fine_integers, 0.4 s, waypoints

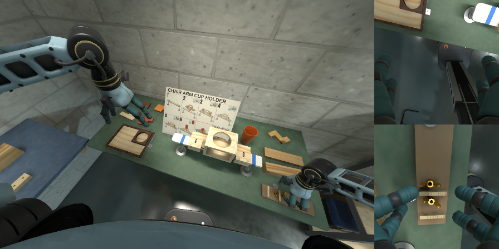R 274 -431 61, -15 -10 -98, -97 22 13, 40, tips 19 -28 112, 19 28 113, -19 28 113, -19 -51 131. L 387 238 373, 0 0 -100, 0 -100 0, 112, tips 19 66 131, 19 -66 131, -19 -66 131, -19 66 131. Base. Camera 127 8 697, 62 7 -78, 11 -99 0
27422,-43136,6081,18604,-23057,-319,3997,1855,-2795,11246,1857,2822,11325,-1857,2795,11286,-1857,-5073,13141,38743,23828,37267,31413,15,-31,11170,1857,6611,13104,1857,-6605,13106,-1857,-6606,13105,-1857,6613,13102,0,0,0

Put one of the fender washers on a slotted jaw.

29561,-42917,6818,14128,-27000,-950,2836,1854,-2220,10899,1857,2116,10870,-1857,2172,10858,-1857,-3995,12941,38805,23790,37251,31404,17,-39,11170,1857,6611,13104,1857,-6605,13106,-1857,-6606,13105,-1857,6614,13101,0,2,0
